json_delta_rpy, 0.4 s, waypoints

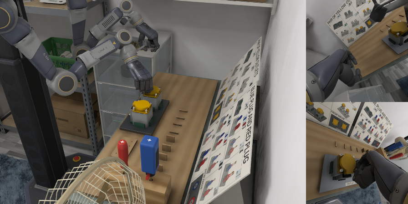R 439 72 106, 3 -7 -100, 86 -50 6, 0, tips 17 35 106, 19 54 108, 6 44 70, -10 41 63, -21 40 57. L 369 331 173, 0 0 -100, -100 0 0, 6, tips 18 -32 107, 18 -62 108, 6 -44 74, -10 -40 66, -22 -39 59. Base. Camera 817 -887 743, -28 78 -55, 95 33 -1

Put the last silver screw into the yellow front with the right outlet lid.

{"right": {"position": {"x": 0.7, "y": 0.2, "z": -4.0}, "rotation": {"roll": -1.6, "pitch": 1.1, "yaw": 0.0}, "thumb": {"thumb_x": 0.1, "thumb_y": 1.0, "thumb_z": -0.3}, "index": {"index_x": 0.1, "index_y": -1.4, "index_z": -1.0}, "middle": {"middle_x": -0.1, "middle_y": 0.0, "middle_z": -0.1}, "ring": {"ring_x": -0.1, "ring_y": 0.2, "ring_z": -0.2}, "little": {"little_x": -0.3, "little_y": 0.0, "little_z": 0.5}}, "left": {"position": {"x": 0.2, "y": 0.3, "z": -0.1}, "thumb": {"thumb_x": -0.1, "thumb_y": -0.1, "thumb_z": 0.1}, "index": {"index_x": 0.0, "index_y": 0.2, "index_z": -0.1}, "middle": {"middle_x": 0.0, "middle_y": -0.1, "middle_z": 0.2}, "ring": {"ring_x": 0.0, "ring_y": 0.0, "ring_z": 0.2}, "little": {"little_x": 0.0, "little_y": -0.1, "little_z": -0.4}}, "base": {"forward": 0.0, "left": 0.1, "turn_left": 0.0}}
